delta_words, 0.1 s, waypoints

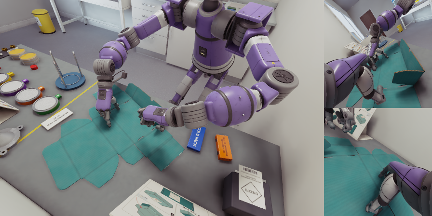R -185 562 442, 17 99 -4, -16 -1 -99, 62, tips 18 -7 123, 16 96 126, 6 44 74, -10 40 66. L -11 487 354, -23 97 11, 88 25 -41, 31, tips 16 -15 108, 16 -79 109, 6 -44 74, -10 -40 66. Base. Camera 1378, 6 74 67, 100 -8 0

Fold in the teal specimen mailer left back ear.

R right 2 down 13 away 3 tipaway 1 close 1t501500500i501495501m500500500r500500500 L left 29 down 22 near 87 tipnear 6 ccw 3 tipleft 5t500500500i500500500m500500500r500500500 B500500500
